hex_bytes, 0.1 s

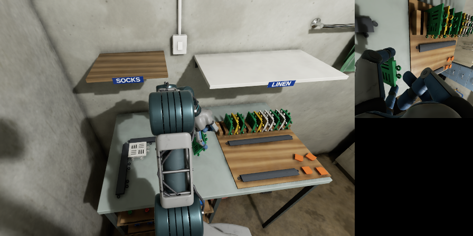R 163 577 532, 56 83 5, 66 -40 -63, 35, tips 0 -70 159, -23 0 96, 0 -16 125, -75 0 160. Base. Camera 1540, 0 67 74, 100 0 0

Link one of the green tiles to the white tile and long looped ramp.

77C7527EA8A27527EFE00800800800800800800800800800800800800800800800
